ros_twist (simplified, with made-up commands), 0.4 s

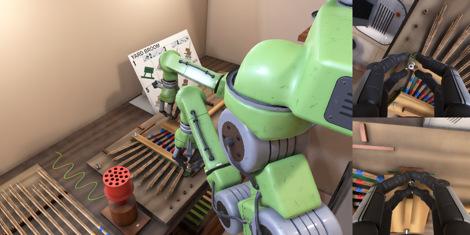R 582 -132 70, 4 -1 -100, 10 -99 2, 0, tips 19 -7 146, 18 6 146, -18 9 146, -18 -7 146. L 341 53 89, 1 0 -100, 84 55 0, 13, tips 18 15 146, 18 -15 147, -18 -15 147, -18 15 146. Base. Camera -34 554 748, 52 -61 -60, -77 -64 -2

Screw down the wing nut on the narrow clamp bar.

right_twist: {linear: {x: -0.001, y: -0.001, z: 0.002}, angular: {x: 0.00, y: 0.00, z: 0.00}}
right_gripper: {position: 0.002}
right_thumb: {thumb_x: 0.000, thumb_y: -0.019, thumb_z: 0.002}
right_index: {index_x: 0.000, index_y: 0.022, index_z: 0.004}
right_middle: {middle_x: 0.000, middle_y: 0.019, middle_z: 0.005}
right_ring: {ring_x: 0.000, ring_y: -0.021, ring_z: 0.006}
left_twist: {linear: {x: -0.012, y: -0.014, z: -0.002}, angular: {x: 0.00, y: 0.00, z: 1.09}}
left_gripper: {position: 0.013}
left_thumb: {thumb_x: 0.000, thumb_y: 0.000, thumb_z: 0.000}
left_index: {index_x: 0.000, index_y: 0.000, index_z: 0.000}
left_middle: {middle_x: 0.000, middle_y: 0.000, middle_z: 0.000}
left_ring: {ring_x: 0.000, ring_y: 0.000, ring_z: 0.000}
cmd_vel: {linear: {x: 0.000, y: 0.000}, angular: {z: 0.000}}
